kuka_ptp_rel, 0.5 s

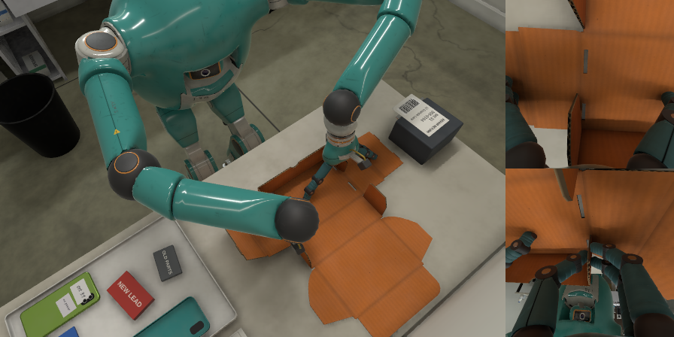R joints 118 42 -72 60 -66 108 -41, 543 -87 43, -48 10 -87, -4 -99 -9, 0, tips 0 -8 145, 12 8 147, -12 6 146. L joints 133 59 -101 105 -90 68 -14, 551 117 -2, 19 2 -98, 3 -100 -2, 126, tips 0 102 125, 12 -103 128, -12 -102 128. Torso joints 296. Base. Camera 820 -270 794, -45 24 -86, 55 84 -5

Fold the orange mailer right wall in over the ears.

R: PTP_REL {A1 -0.01, A2 0.01, A3 0.01, A4 0.06, A5 -0.01, A6 -0.02, A7 0.05}
R: GRIP(14.1)
R: SET_thumb({thumb_x 0.0, thumb_y -15.3, thumb_z 2.4})
R: SET_index({index_x 0.0, index_y 14.5, index_z 2.1})
R: SET_middle({middle_x 0.0, middle_y 14.9, middle_z 1.3})
